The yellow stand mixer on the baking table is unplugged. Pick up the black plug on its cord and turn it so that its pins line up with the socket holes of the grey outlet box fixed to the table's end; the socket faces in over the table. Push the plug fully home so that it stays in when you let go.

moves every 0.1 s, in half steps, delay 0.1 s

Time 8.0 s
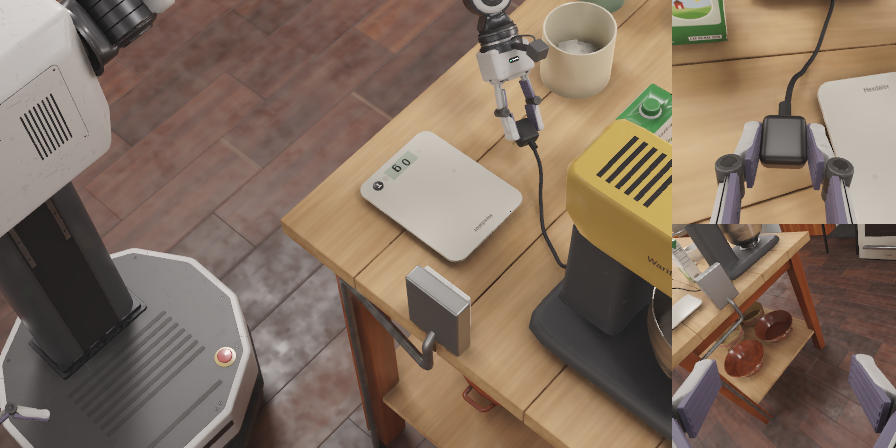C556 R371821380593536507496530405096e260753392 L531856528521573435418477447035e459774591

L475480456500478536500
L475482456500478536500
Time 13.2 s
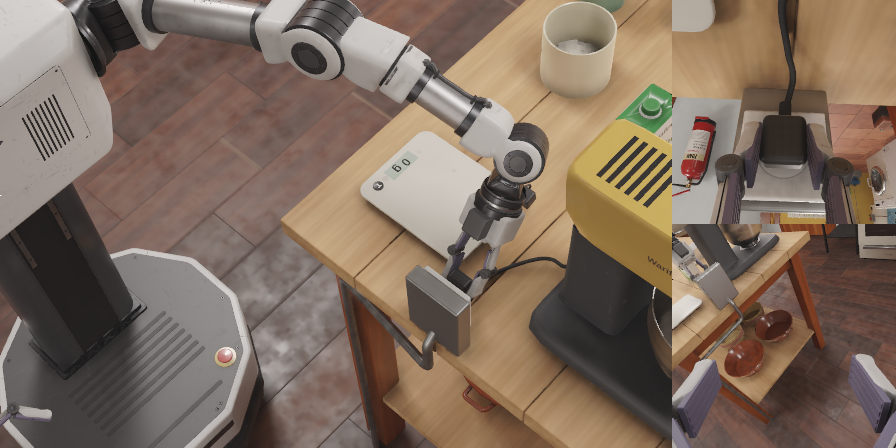C556 R371821381593536507496530405096e259754392 L504854458461583460572501431035e459782516

L468494476
L466494472
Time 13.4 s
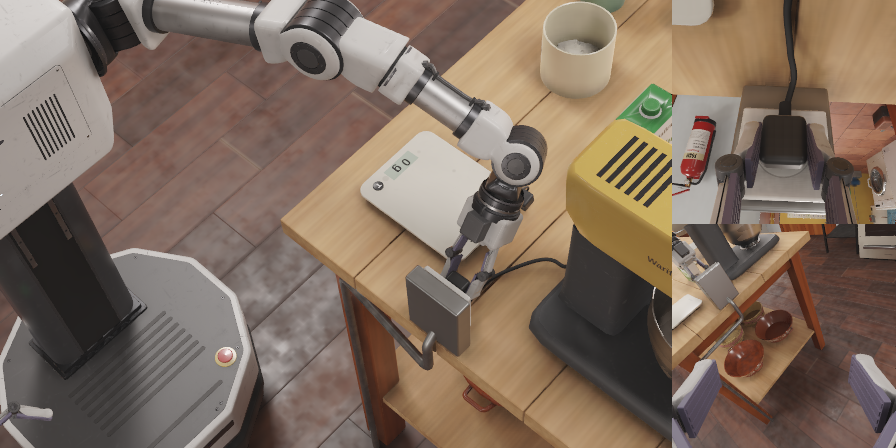C556 R372821381593536507496530405096e258754392 L504854458461583461572501431035e459781516

L462494469
hold
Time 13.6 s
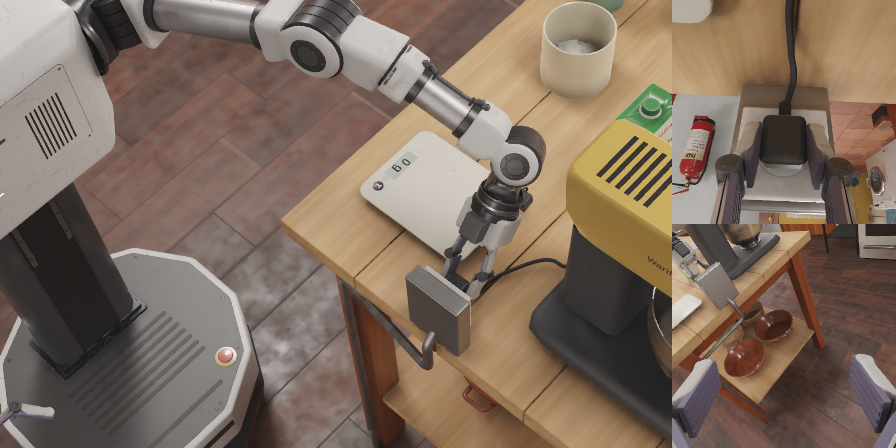C556 R372821381593537507496530405096e258754392 L504854458461583461572501431035e459780515

L464494470
hold
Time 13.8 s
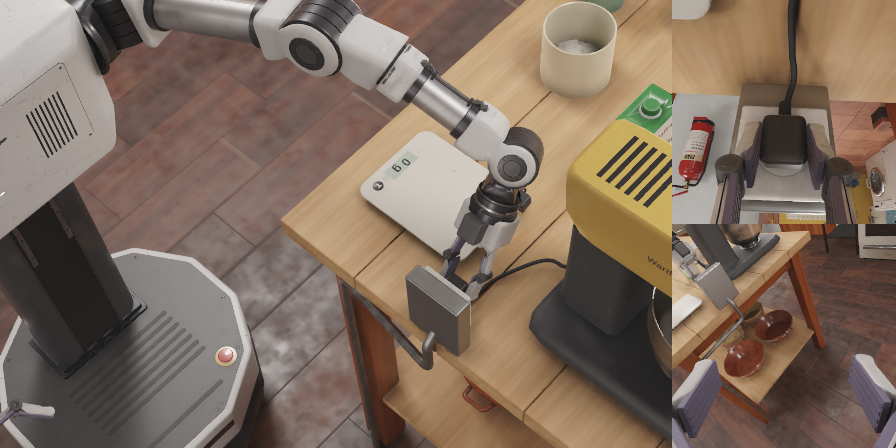C556 R372821381593537507496530405096e258755392 L503854457462584461572501431035e458779515

hold
L468494476
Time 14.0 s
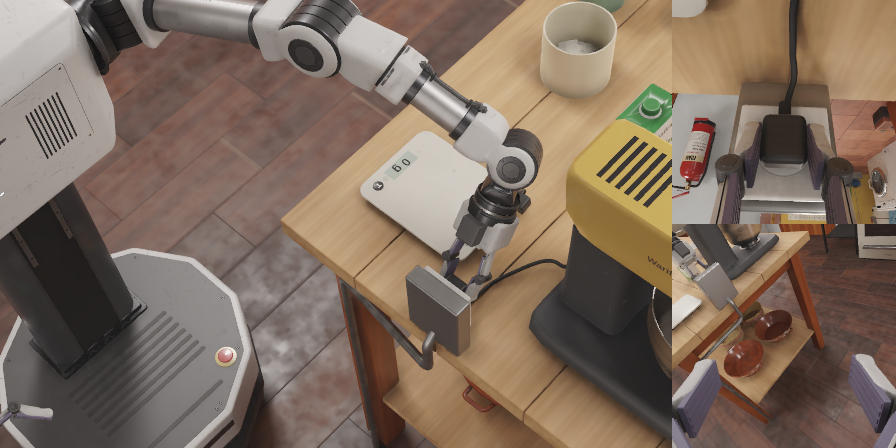C556 R372821381593536507496530405096e257755392 L503854457462584461572500430035e458779514

L468494476
L468494476
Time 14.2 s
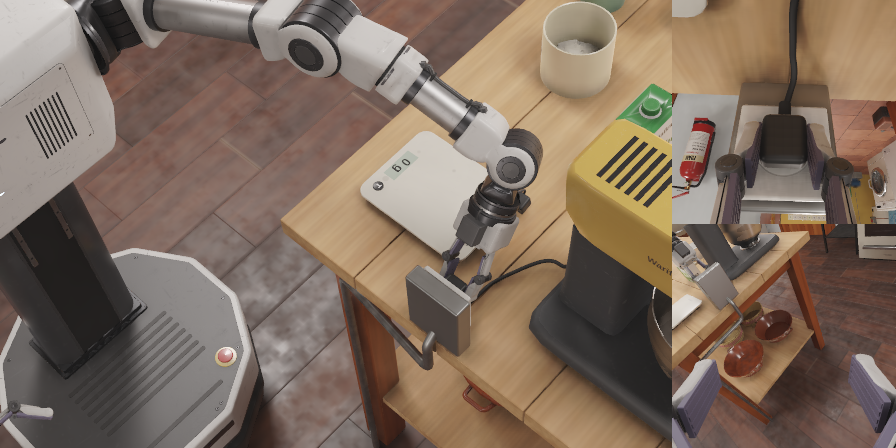C556 R372821381593537507496530405096e258755392 L503854457462584461572500430035e458779514

hold
L475494484
L481494491
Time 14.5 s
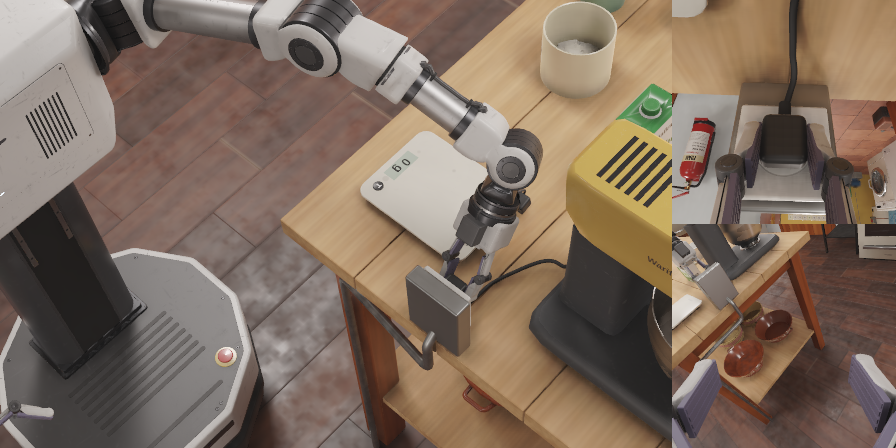C556 R372821381593536507496530405096e258755392 L503854457462584461572500430035e458779514

L490494499
L494496502
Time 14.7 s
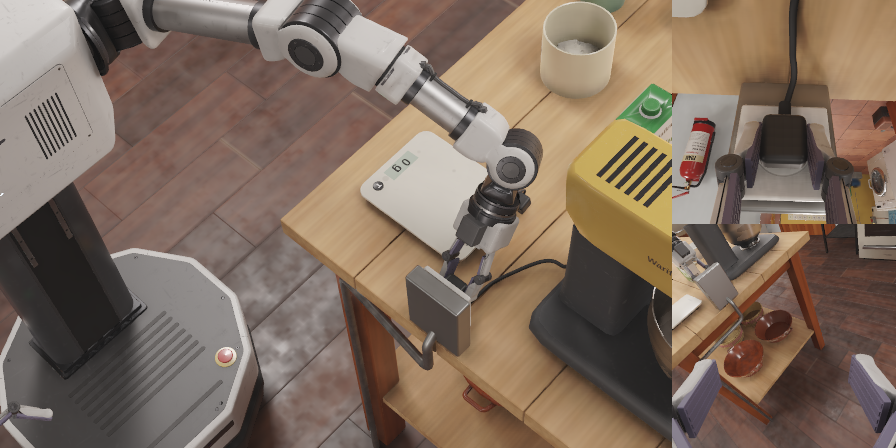C556 R371821380593536507496530405096e258754392 L503854457462584461572500430035e458779515

R494498500 L496496502
R498498502 L496494504
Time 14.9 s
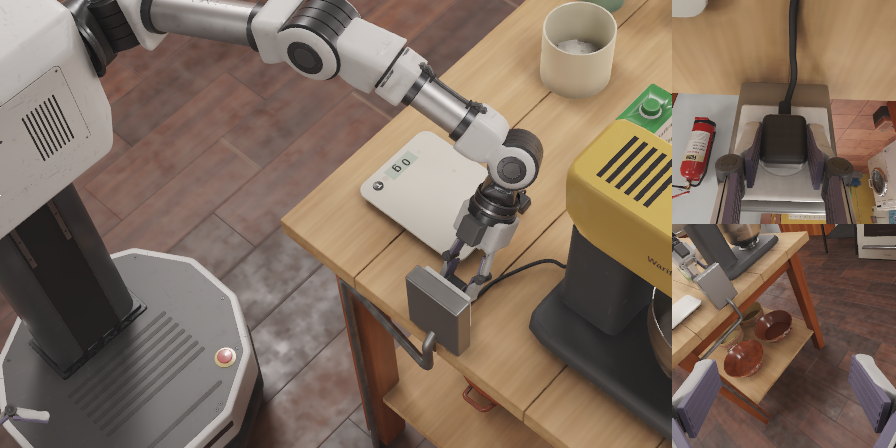C556 R370821380593536507496530405096e258754392 L503854456461584461572500430035e459781515

L496494506
hold
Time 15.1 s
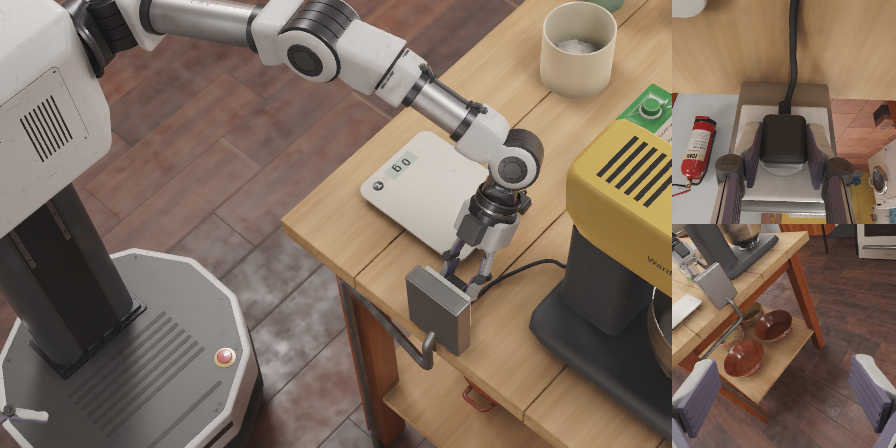C556 R370821380593536507496530405096e259753392 L503854456461583460572500430035e459782515

L498494506
R496496504
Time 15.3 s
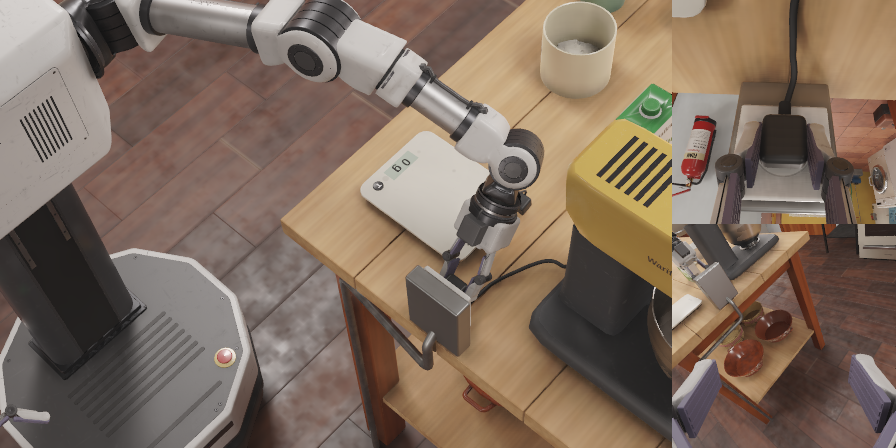C556 R371821380593536507496530405096e259753392 L503854456461583460572500430035e459781515

hold
L499494508498500500535
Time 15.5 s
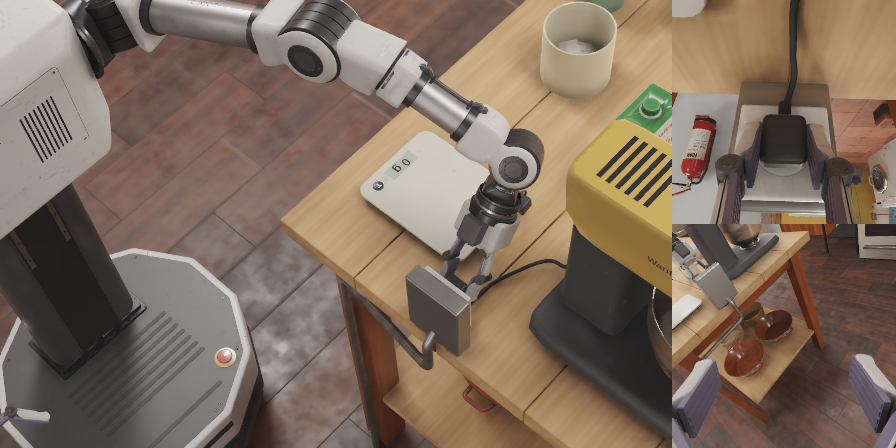C556 R371821380593536507496530405096e259753392 L503854456461583460572500430035e459782515

L496494506
L496494504
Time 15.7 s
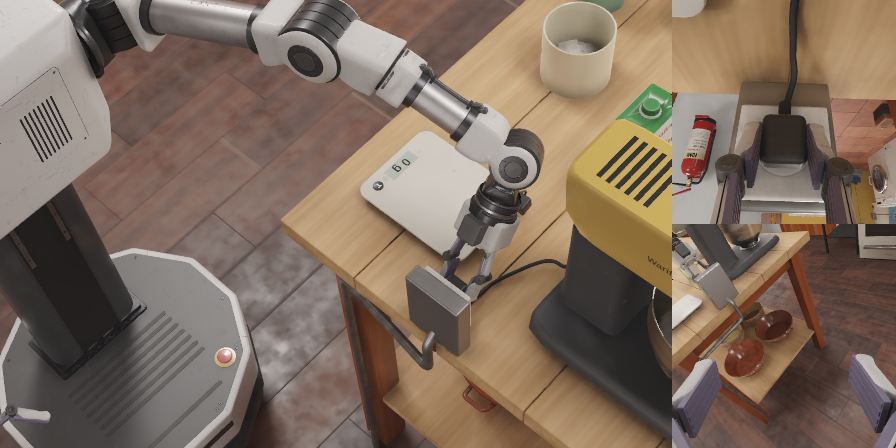C556 R371821380593536507496530405096e259753392 L503854457461583460572500430041e459781516

L496500498
L498498500
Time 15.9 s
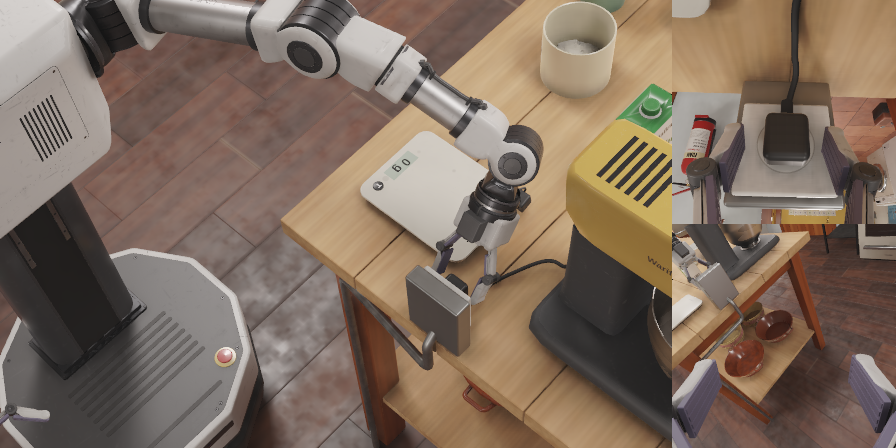C556 R371821380593536507496530405096e259753392 L503853457461583459572500430071e459781516

R498500500 L503484508
L509464517498500502500
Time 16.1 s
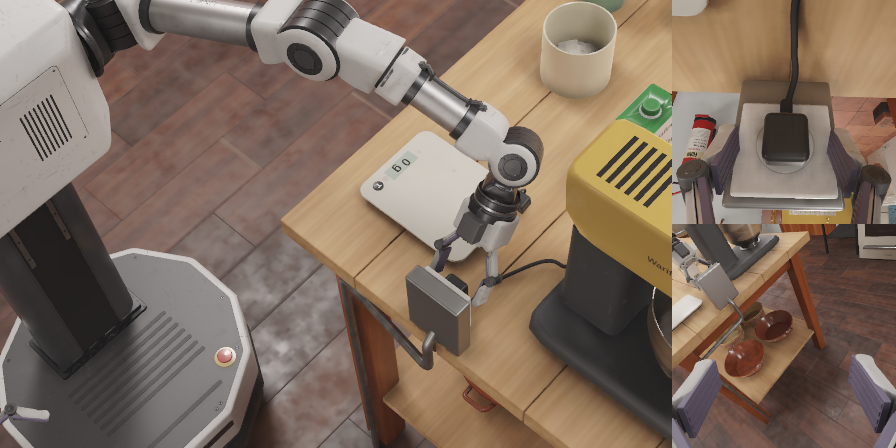C556 R371821380593536507496530405096e259753392 L503853457461583460571500430070e459781516

L512444527496500504500
L509432537494500504500
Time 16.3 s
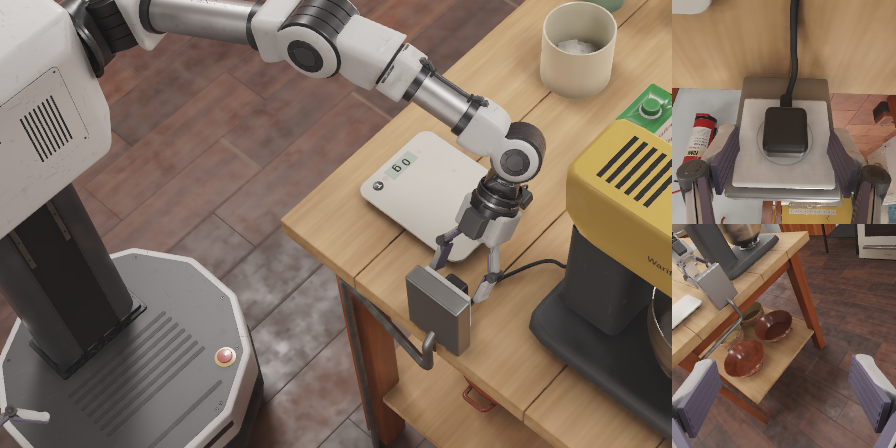C556 R371821380593536507496530405096e259753392 L504851458460582459572500430070e459780517

L503424546492500507500
L499422550491500509500
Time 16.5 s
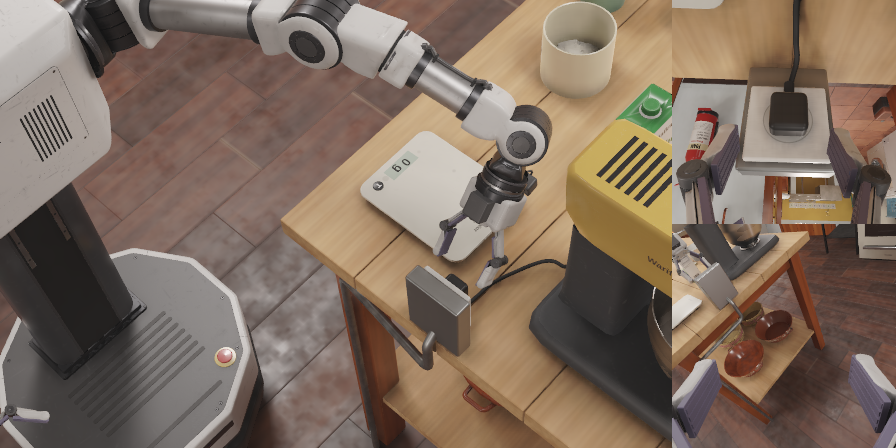C556 R371821380593536507496530405096e259753392 L505844461459581458571500430070e460778519

L495426548491500509500
L493434545493500509500
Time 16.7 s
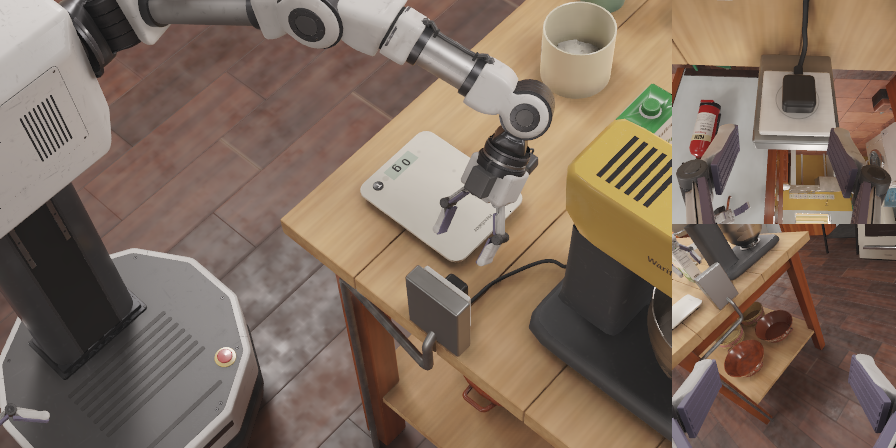C556 R371821380593536507496530405096e259753392 L505836466457578455572499430070e460772524

L491442541495500508500
L492452535494502506500
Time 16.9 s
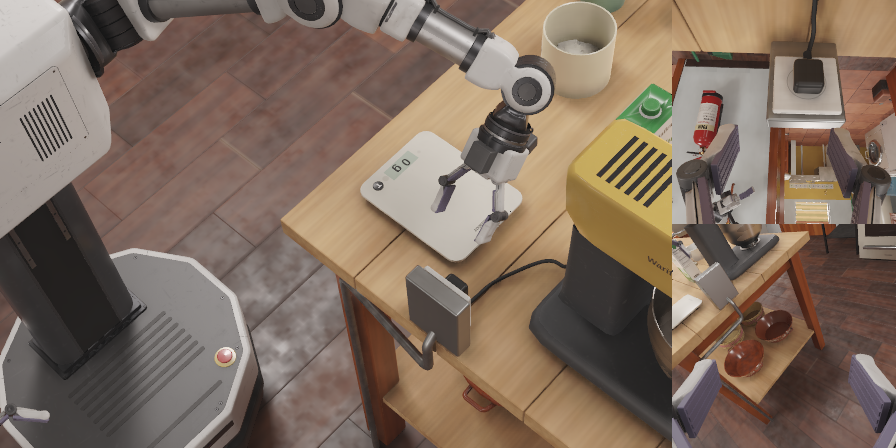C556 R371821380593536507496530405096e259753392 L505830470455576453572499430070e460768529

L496470522
hold
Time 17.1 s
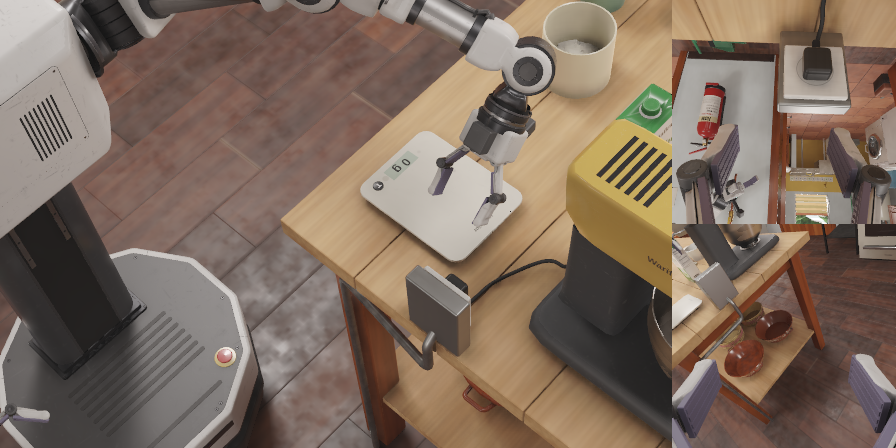C556 R371821380593536507496530405096e259753392 L504825473453574451572500430070e460765532

hold
hold
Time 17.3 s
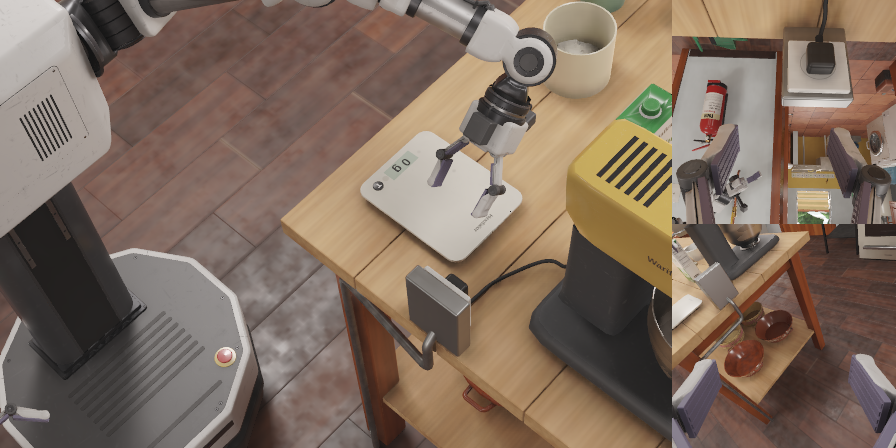C556 R371821380593536507496530405096e259753392 L504823475453573451571499430070e460764533

hold
hold
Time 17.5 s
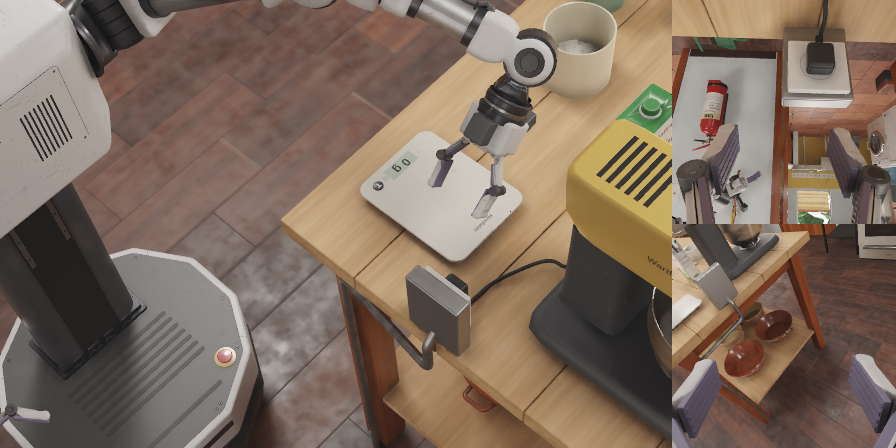C556 R371821380593536507496530405096e259753392 L504823474453573451571500430070e460765533

hold
hold
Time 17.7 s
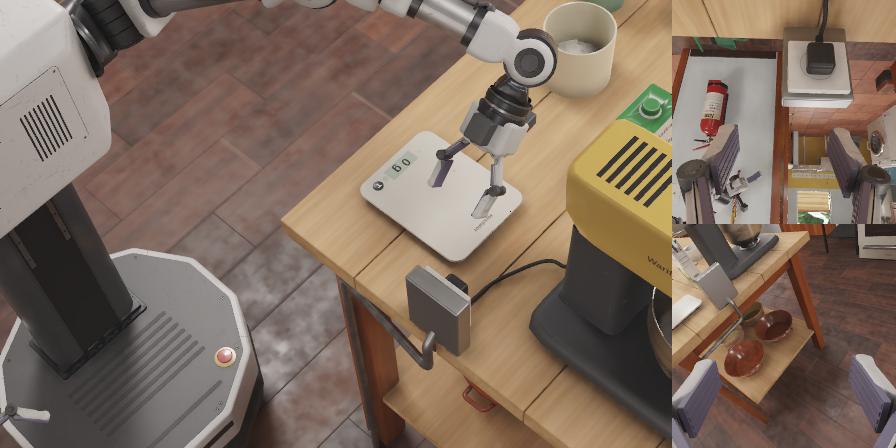C556 R371821380593536507496530405096e259753392 L504823474453573451571500430070e460765533

hold
hold
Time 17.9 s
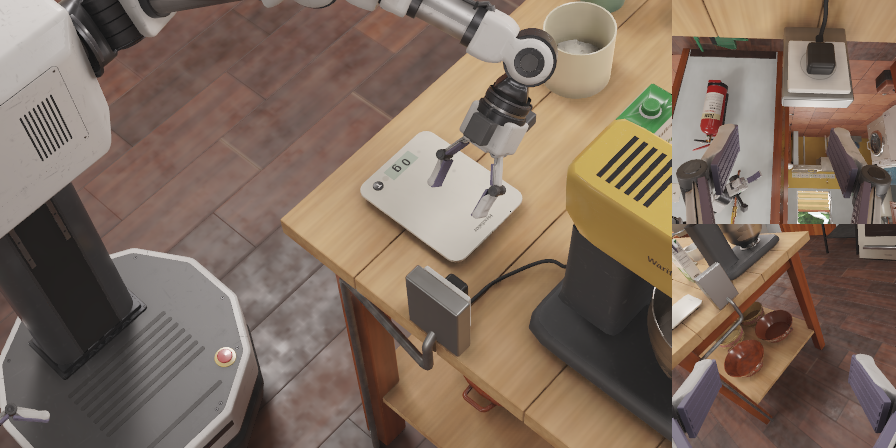C556 R371821380593536507496530405096e259753392 L504823475453573451571500430070e460765533

hold
hold
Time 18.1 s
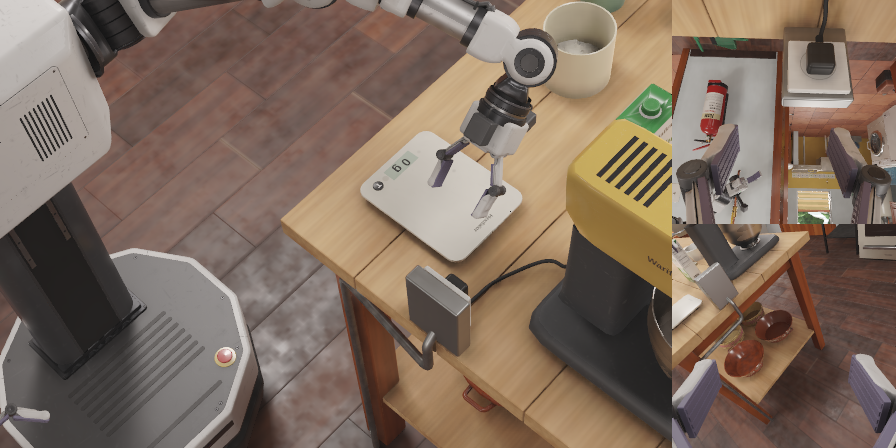C556 R371821380593536507496530405096e259753392 L504823474453573451571500430070e460765533

done
